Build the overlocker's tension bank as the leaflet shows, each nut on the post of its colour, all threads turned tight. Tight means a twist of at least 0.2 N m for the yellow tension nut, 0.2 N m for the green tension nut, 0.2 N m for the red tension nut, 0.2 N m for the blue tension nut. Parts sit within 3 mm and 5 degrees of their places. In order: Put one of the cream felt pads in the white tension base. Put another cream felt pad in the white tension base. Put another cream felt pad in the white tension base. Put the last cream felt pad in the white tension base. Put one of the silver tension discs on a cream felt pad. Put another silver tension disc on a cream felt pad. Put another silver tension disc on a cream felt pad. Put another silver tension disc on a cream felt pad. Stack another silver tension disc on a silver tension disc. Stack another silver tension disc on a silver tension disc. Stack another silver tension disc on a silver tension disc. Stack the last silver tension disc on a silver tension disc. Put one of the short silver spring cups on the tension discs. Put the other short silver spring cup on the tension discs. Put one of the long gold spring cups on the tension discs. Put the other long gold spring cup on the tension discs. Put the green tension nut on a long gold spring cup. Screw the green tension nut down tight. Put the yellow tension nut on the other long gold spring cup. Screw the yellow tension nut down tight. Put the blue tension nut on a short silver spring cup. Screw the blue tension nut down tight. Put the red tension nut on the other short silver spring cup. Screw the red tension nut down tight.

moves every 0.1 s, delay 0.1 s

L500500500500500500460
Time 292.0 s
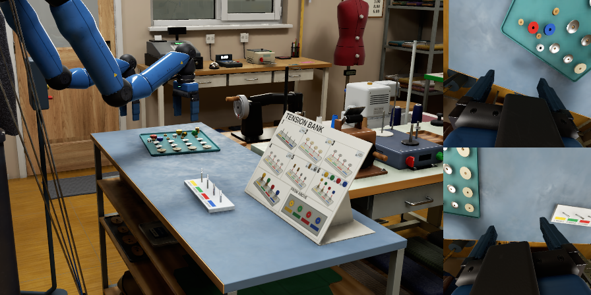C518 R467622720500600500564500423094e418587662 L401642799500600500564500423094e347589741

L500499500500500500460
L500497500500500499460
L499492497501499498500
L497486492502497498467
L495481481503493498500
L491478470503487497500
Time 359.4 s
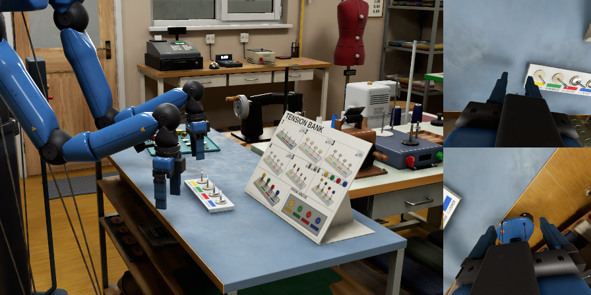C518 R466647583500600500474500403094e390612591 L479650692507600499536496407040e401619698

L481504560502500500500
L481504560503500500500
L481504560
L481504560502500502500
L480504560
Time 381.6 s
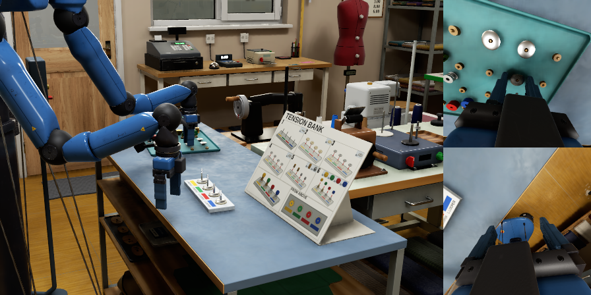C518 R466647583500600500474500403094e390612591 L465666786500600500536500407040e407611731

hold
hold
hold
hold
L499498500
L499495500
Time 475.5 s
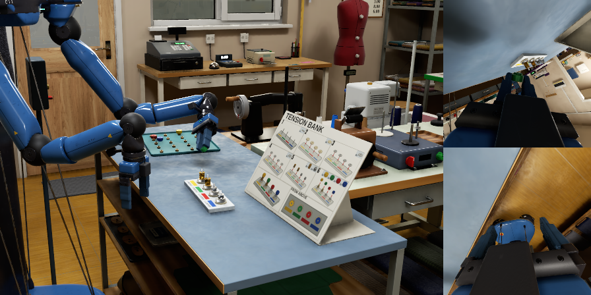C518 R438660613500600500466500406094e363625628 L484647706494554416574446460024e408620745

L506495439496487532500
L507497440497489527500
L507498442498492520500
L506500445499495514500
L505502452500497508500
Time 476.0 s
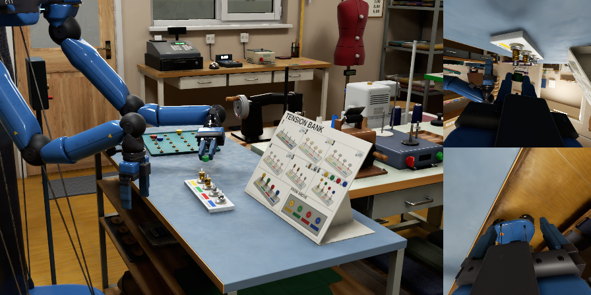C518 R438660613500600500466500406094e363625628 L487645674486542410598493482024e416615733

L505503461
L504504472
L502506483
L500505493
L501503499
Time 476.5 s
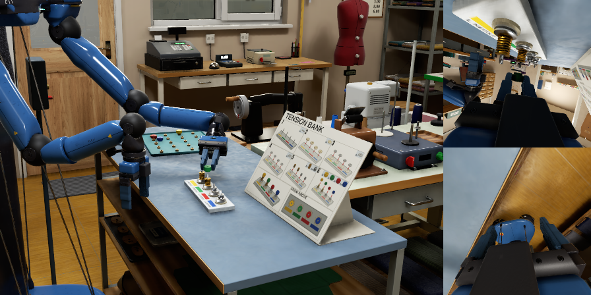C518 R438660613500600500466500406094e363625628 L490647655485541410599500484024e421609724

hold
L500500500
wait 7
L499500500500500501500
L499502500
L500503500501500501500
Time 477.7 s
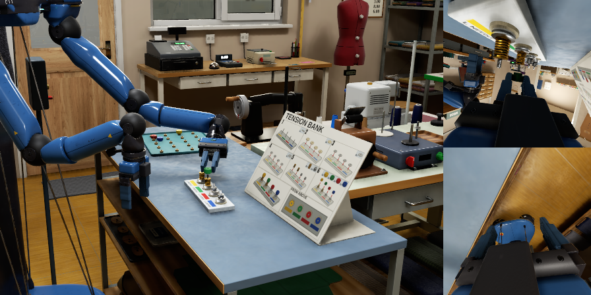C518 R438660613500600500466500406094e363625628 L490648654485541410599501484024e422608724

L500503500
L499504500500500501500
L499505500
L500504500
L500504500
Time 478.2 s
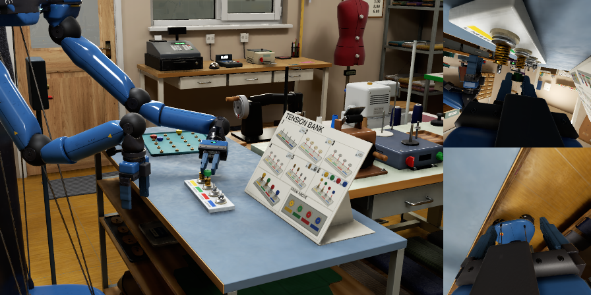C518 R438660613500600500466500406094e363625628 L490650654485541410599502484024e423607723

L500502500
L500501500
hold
hold
L499500500500500500510
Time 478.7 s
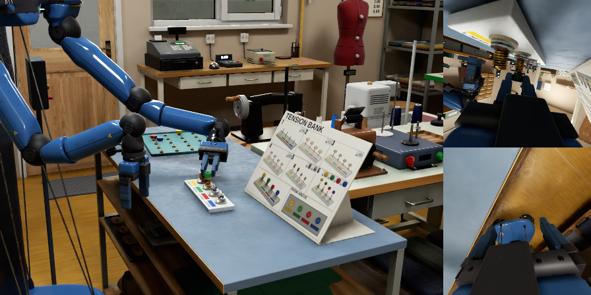C518 R438660613500600500466500406094e363625628 L490652654485541410599502484024e424606723

hold
hold
hold
hold
hold
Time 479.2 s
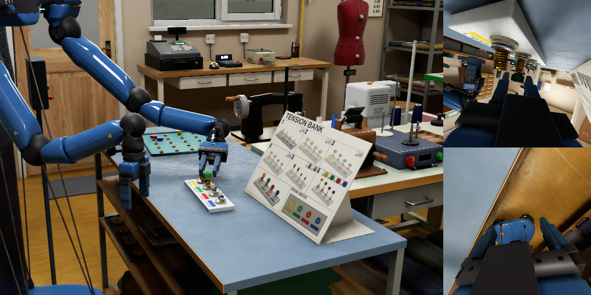C518 R438660613500600500466500406094e363625628 L490652654485541410599502484034e423607723

L500500500505500499500
L500501500515500497500
L500501500522500496500
L500500500524500496500
L500500501525500496500
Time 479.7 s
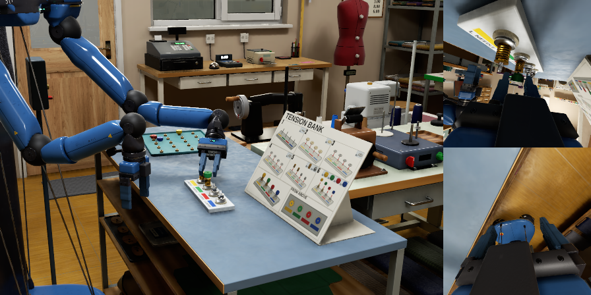C518 R438660613500600500466500406094e363625628 L490652655487562422599502485034e421609721

L500501501525500495500
L501501501525500495500
L501500501525500496500
L500500501525500496500
L499501500524500495500
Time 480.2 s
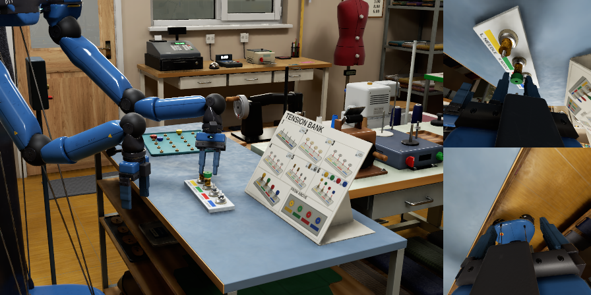C518 R438660613500600500466500406094e363625628 L490653655493591459599501485034e421605712

L499501500525500495500
L500501501525500496500
L500500501520491498500
L500500501510471499500
L500500500503455500500
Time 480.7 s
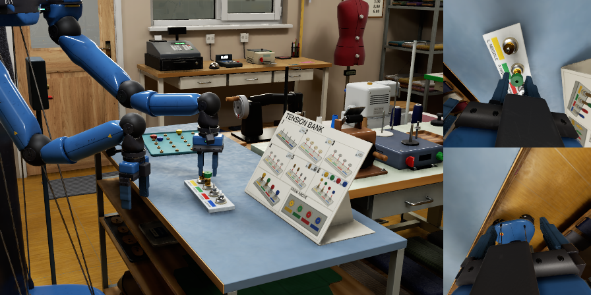C518 R438660613500600500466500406094e363625628 L490653655499600499600501497034e422596698

L500500501500450500500
L500499500500459500485
L500500500500479500500
hold
hold
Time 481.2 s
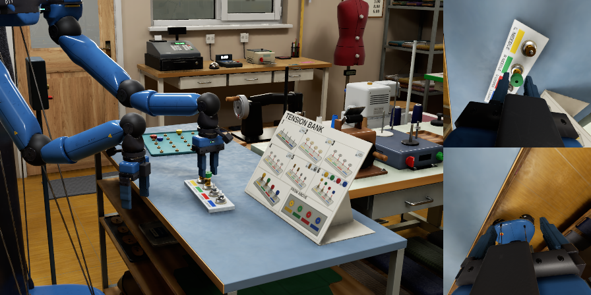C518 R438660613500600500466500406094e363625628 L490653656500600500581500559034e422595697

hold
hold
L499499500500511500500
L499499500500534500500
L499499500500551500500
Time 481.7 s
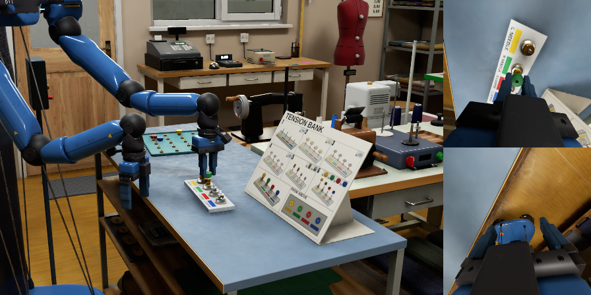C518 R438661613500600500466500406094e363625628 L490653655500600500588500547024e422595697

L500499501500557500500
L500499501500557500500
L500499501500557500500
L500499501500557500500
L500499500500558500500
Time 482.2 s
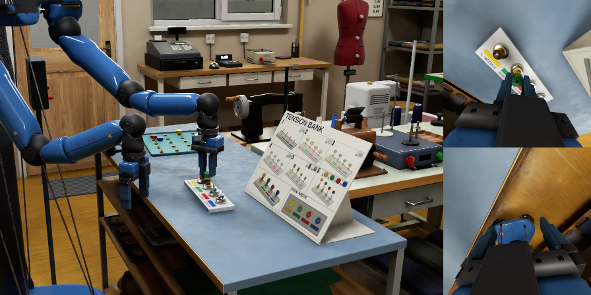C518 R438660613500600500466500406094e363625628 L490654655500600500583500445024e422595697

L500499500500558500500
L500499500500557500500
L500499500500557500500
L500499500500557500500
L500499500500557500500
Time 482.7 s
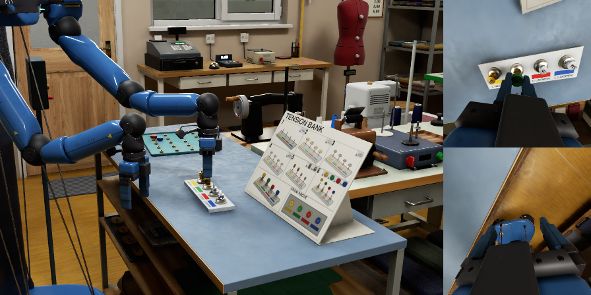C518 R438660613500600500466500406094e363625628 L490654656500600500489500401024e422596697

L501499500500557500500
L500499500500558500500
L500499500500558499500
L500499500500557500500
L500499500500557500500
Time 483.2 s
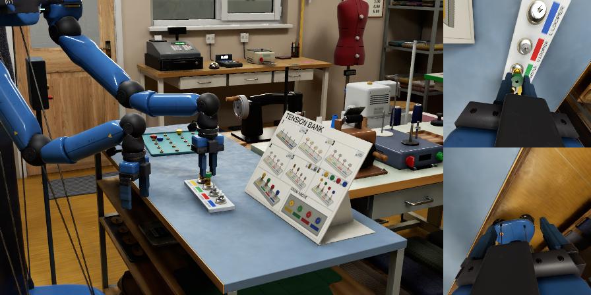C518 R438660613500600500466500406094e363625628 L490654656500600500407500464024e422596698

L500499500500558499500
L500499499500557500500
L500499499500557500500
L500499499499558500500
L500499500499557500500
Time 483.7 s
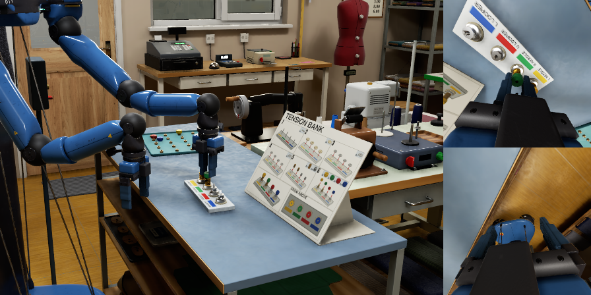C518 R438660613500600500466500406094e363625628 L490654656500600500425500566024e422595697

L499499500500557500500
L499499500500557500500
L499499500499558500500
L499499500500547500500
L499499500500523500500
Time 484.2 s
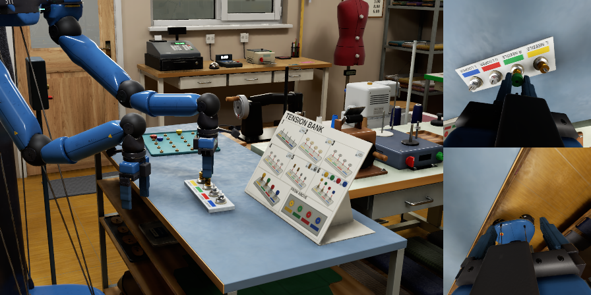C518 R438661613500600500466500406094e363625628 L490654655500600500522500598024e422595697

L499499500499506500500
hold
hold
L499499500500500500510
hold
hold
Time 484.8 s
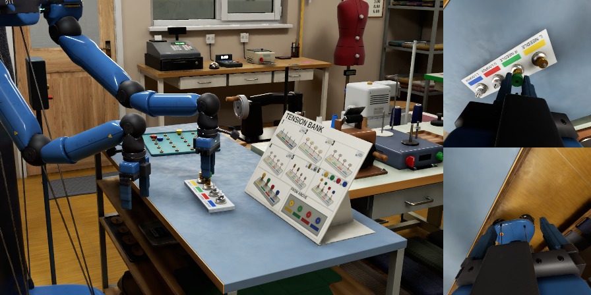C518 R438661613500600500466500406094e363625628 L490654655500600500534500594024e422595697

hold
L500500500500489500500
L500500500500467500500
L500500500500451500500
L500500500500445500500
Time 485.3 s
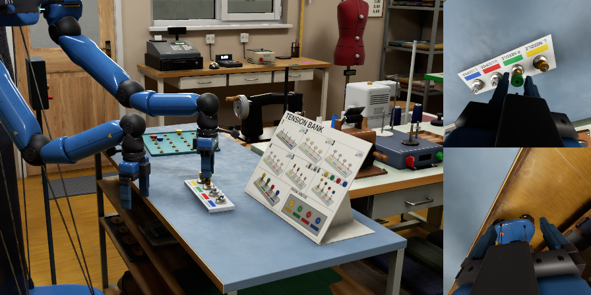C518 R438660613500600500466500406094e363625628 L490654655500600500511500599034e422595697

L500499501500444500500
L500499501500445500500
L500500500500445500500
L500500500500445500500
L500499500500445500500
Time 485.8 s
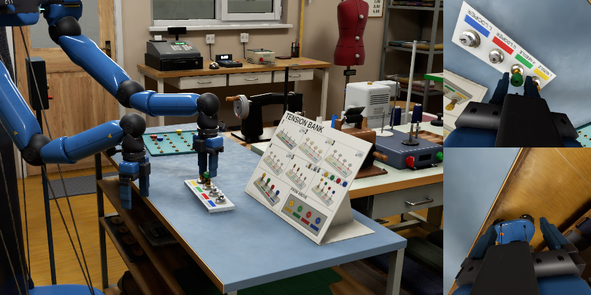C518 R438660613500600500466500406094e363625628 L490654656500600500419500559034e422595697

L499499500500444500500
L499500500500444500500
L500500500500445500500
L500500500500445500500
L500499500500445500500
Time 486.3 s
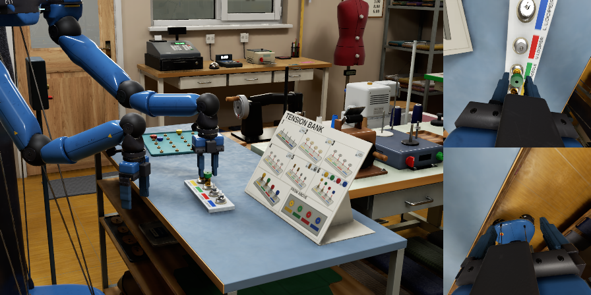C518 R438660613500600500466500406094e363625628 L490654655500600500409500459034e422596697

L499499500500444500500
L500499500500444500500
L500500500500445500500
L500500500500445500500
L500499500500445500500
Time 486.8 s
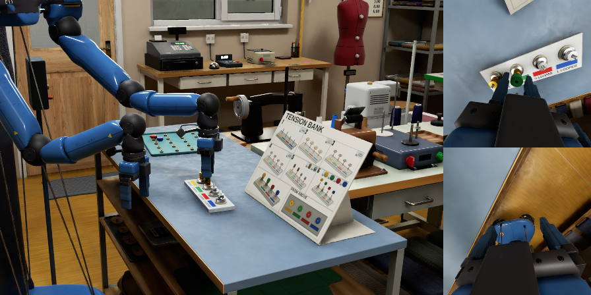C518 R438660613500600500466500406094e363625628 L490654655500600501491501400034e422595697

L500499500500444500500
L499500501500444500500
L499500501500445500500
L500499500500445500500
L500499500500444499500
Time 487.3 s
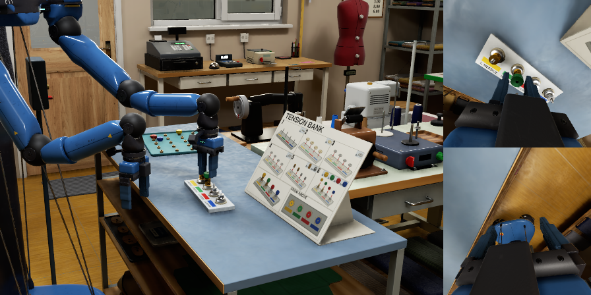C518 R438660613500600500466500406094e363625628 L490654656499600501582501443034e422595697

L500500500500444499500
L500500500500445500500
L500499500500456500485
L500499500500478500500
L499500500500494500500
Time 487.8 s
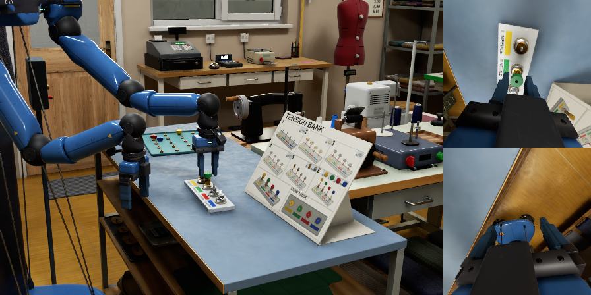C518 R438660613500600500466500406094e363625628 L490653656500600500593500538034e422595697

hold
L500500500
hold
L500500500500511500500
L500500500500533500500
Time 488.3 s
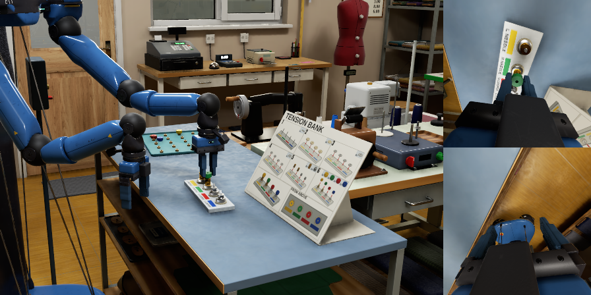C518 R438660613500600500466500406094e363625628 L490654656500600500590500543024e422595697

L500500500500549500500
L500500500499554500500
L500500500499555500500
L500500500500556500500
L500500500500556500500
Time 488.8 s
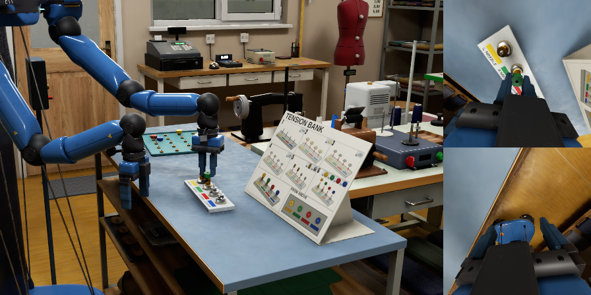C518 R438660613500600500466500406094e363625628 L490654656500600500592500460024e422595697

L500500500500555500500
L500500500500555500500
L500500500500556500500
L500500500500556500500
L500500500500555500500
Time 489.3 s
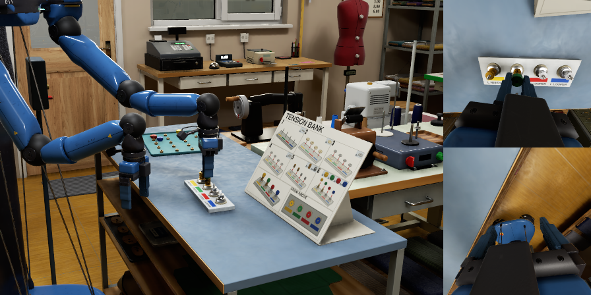C518 R438660613500600500466500406094e363625628 L490654656500600500510500401024e422595697

L500500500500555500500
L500500500500556500500
L500500500500556500500
L500500500500555500500
L500500500500555500500
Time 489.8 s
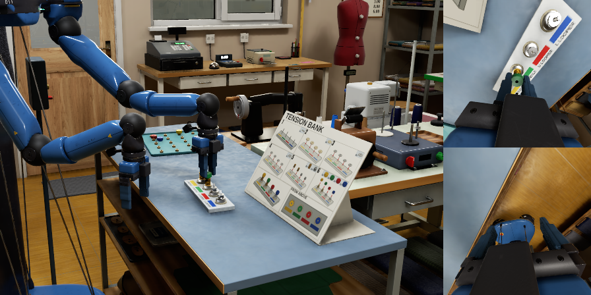C518 R438660613500600500466500406094e363625628 L490654656500600500418500442024e422596697

L500500500500556500500
L500500500500556500500
L500500500500555500500
L500500500500555500500
L500500500500555500500
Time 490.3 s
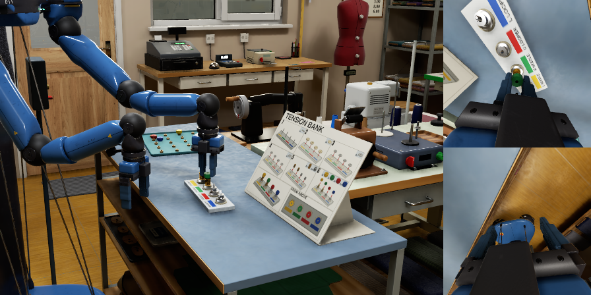C518 R438660613500600500466500406094e363625628 L490654656500600500410500543024e422595697

L500500500500556500500
L500500500500556500500
L500500500500555500500
L500500500500555500500
L500500500500545500500
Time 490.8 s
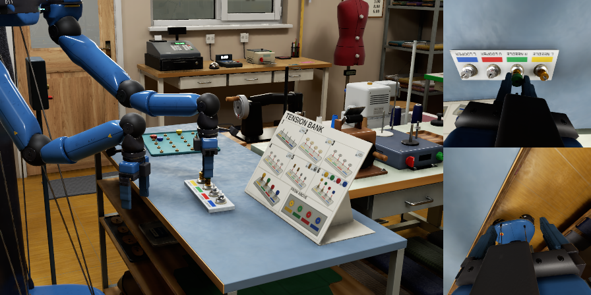C518 R438660613500600500466500406094e363625628 L490654656500600500492500600024e422595697

L500500500500523500500
hold
hold
L500500500500500500510
hold
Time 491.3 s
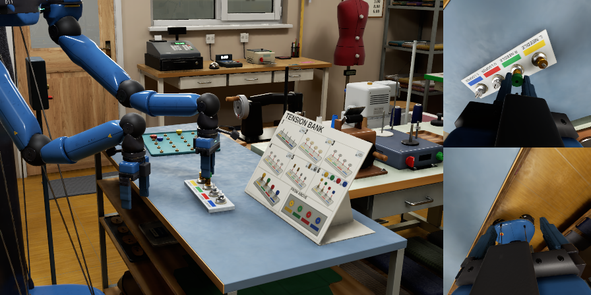C518 R438660613500600500466500406094e363625628 L490654656500600500533500594024e422595697

hold
hold
L500499500500497500500
L500499500500479500500
L499499500500458500500
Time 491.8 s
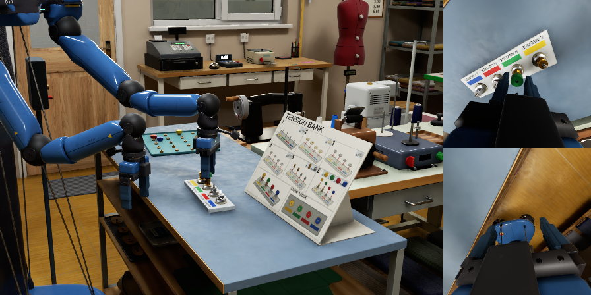C518 R438660613500600500466500406094e363625628 L490654655500600500528500596034e422595697

L499500500500447500500
L500500500500444500500
L500500500500444500500
L500499500500445500500
L500500500500445500500
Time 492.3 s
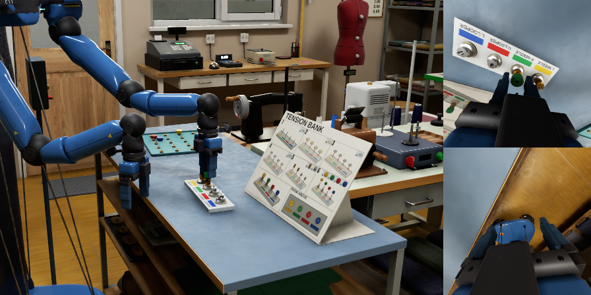C518 R438660613500600500466500406094e363625628 L490654655500600500434500575034e422595697

L500500501500444500500
L499499501500444500500
L499499500500445500500
L500500500500445500500
L500500500500444500500
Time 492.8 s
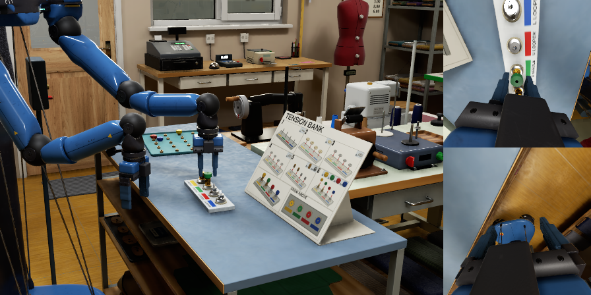C518 R438660613500600500466500406094e363625628 L490654655500600500402500479034e422596698

L500500500500444500500
L499500500500445500500
L499500500500445500500
L500500500500445501500
L500499500500445500500
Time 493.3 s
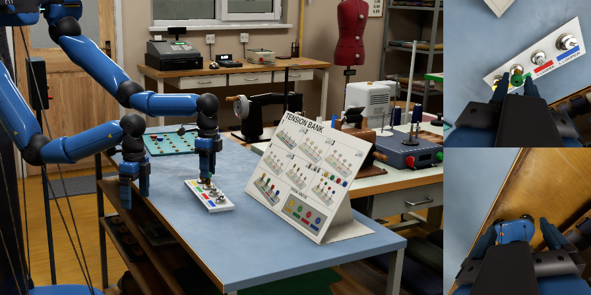C518 R438660613500600500466500406094e363625628 L490654655500600500470500405034e422596697

L500499500500444500500
L500500500500444500500
L500499501500445500500
L500499500500445500500
L500500500500444500500
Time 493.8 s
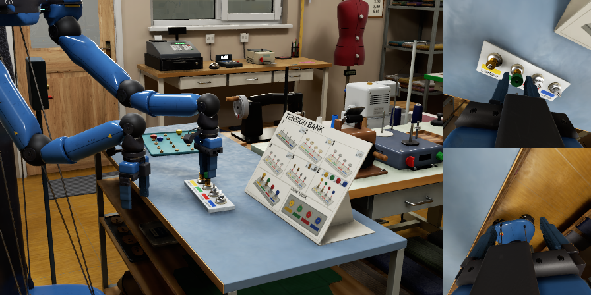C518 R438660613500600500466500406094e363625628 L490654656500600500568501427034e422595697

L500499500500444500500
L499500500500445500500
L499500500500445499500
L500500500500447499485
L500499500500466500500
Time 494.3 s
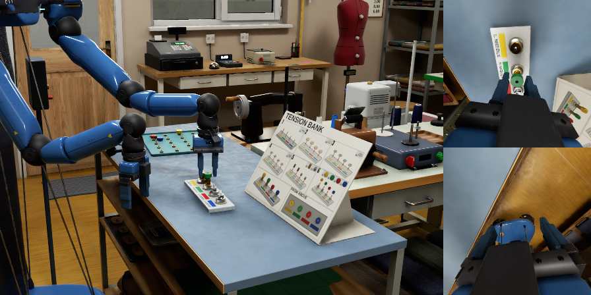C518 R438660613500600500466500406094e363625628 L490654655500600500597500524034e422595697

L500499500500488500500
L500499500500498500500
hold
hold
L500500500500502500500
L500500500500521500500
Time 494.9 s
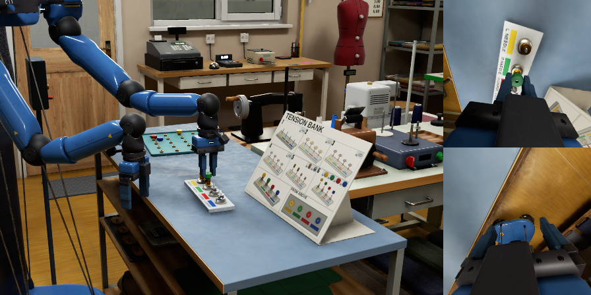C518 R438660613500600500466500406094e363625628 L490654655500600500590500543024e422595697

L500500500500543500500
L500500500500553500500
L500500500500555500500
L500500500500556500500
L500500500500556500500
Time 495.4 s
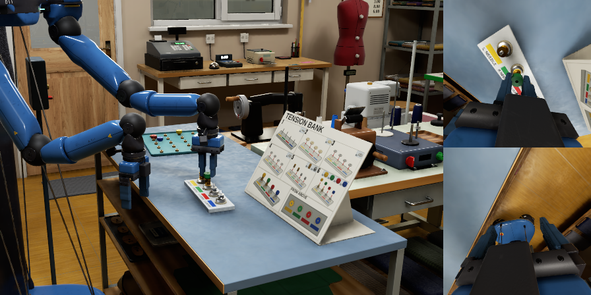C518 R438660613500600500466500406094e363625628 L490654655500600500592500460024e422595697

L500500500500555500500
L500500500500555500500
L500500500500556500500
L500500500500556500500
L500500500500555500500
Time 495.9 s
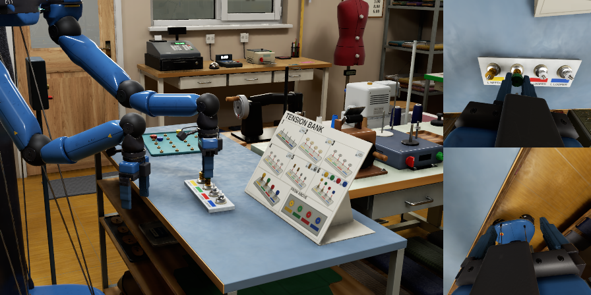C518 R438660613500600500466500406094e363625628 L490654656500600500510500401024e422595697

L500500500500555500500
L500500500500556500500
L500500500500556500500
L500500500500555500500
L500500500500555500500
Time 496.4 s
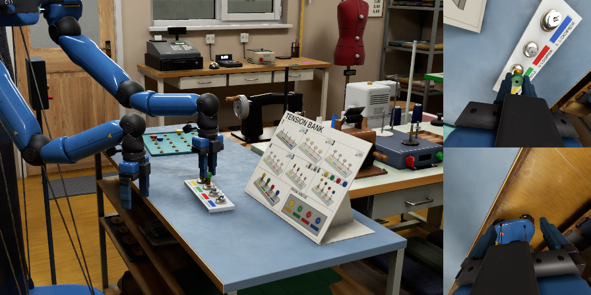C518 R438660613500600500466500406094e363625628 L490654656500600500418500442024e422596697

L500500500500556500500
L500500500500556500500
L500500500500555500500
L500500500500555500500
L500500500500555500500
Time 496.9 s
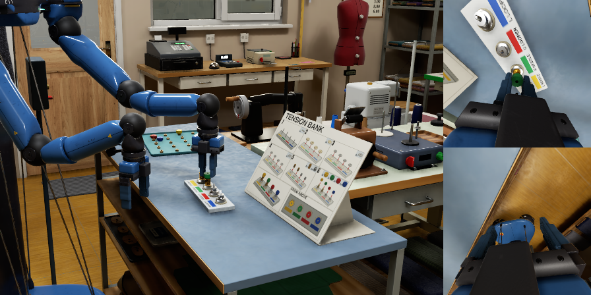C518 R438660613500600500466500406094e363625628 L490654656500600500409500542024e422596697

L500500500500556500500
L500500500500556500500
L500500500500555500500
L500500500500555500500
L500500500500553500500
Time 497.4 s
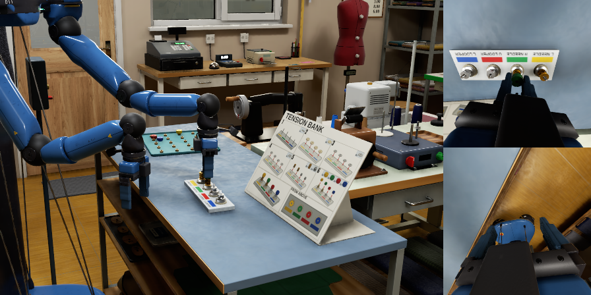C518 R438660613500600500466500406094e363625628 L490654656500600500493500600024e422595697

L500500500500535500500
hold
L500500500500502500500
hold
L500500500500500500510
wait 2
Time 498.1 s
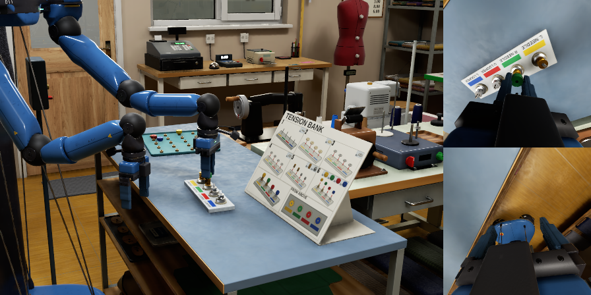C518 R438660613500600500466500406094e363625628 L490654656500600500534500594024e422595697

hold
hold
hold
L499499500500497500500
L499499500500479500500
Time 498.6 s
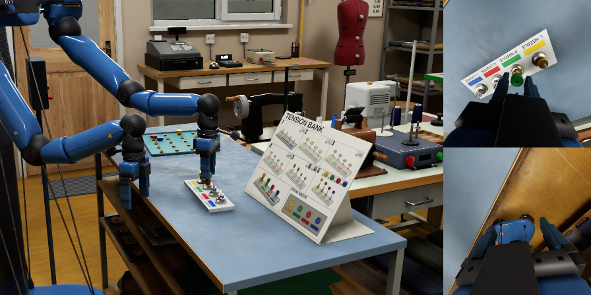C518 R438660613500600500466500406094e363625628 L490654655500600500533500594034e422595697

L500500500500457500500
L500500500500447500500
L500499500500445500500
L500499500500444500500
L500500500500444500500
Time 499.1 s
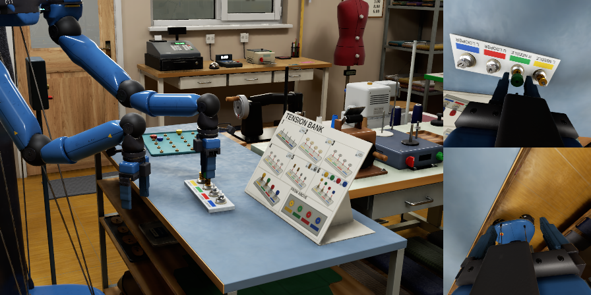C518 R438660613500600500466500406094e363625628 L490654655500600500451500587034e422595697

L499500501500445500500
L499500501500445500500
L500500500500445500500
L500500500500445500500
L500499500500444500500
